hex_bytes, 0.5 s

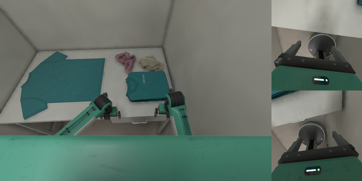R 181 694 260, 0 100 0, 100 0 0, 110. L -169 748 267, 0 100 0, 100 0 0, 110. Base. Head 0 57. Camera 1660, 0 84 54, 100 0 0

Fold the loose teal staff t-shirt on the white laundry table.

8057F17FF8077FD8000008057F28058077FD800000893C54822800800
